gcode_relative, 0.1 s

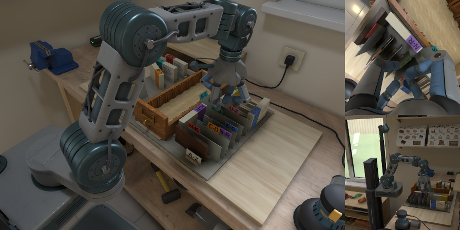R 476 -295 149, 2 0 -100, 99 -14 2, 21, tips 0 -20 157, 21 0 124, 0 20 158, -21 0 124. Base. Camera -105 -494 604, 63 42 -65, 57 -82 2

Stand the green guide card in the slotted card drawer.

G91 G1 X0.0 Y0.0 Z0.0 A0.0 B0.0 C0.0 S20.6
